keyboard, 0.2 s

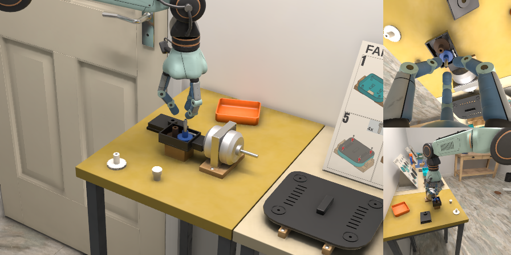R 3 679 1247, 0 100 1, 100 0 4, 23, tips 0 -18 147, 18 10 146, -18 10 146. Camera 1650, 1 50 86, 100 -3 0

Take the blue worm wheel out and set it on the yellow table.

> d3 f17 s6 q5 x10 thumb 0 2 0 index -2 0 0 middle 2 0 0
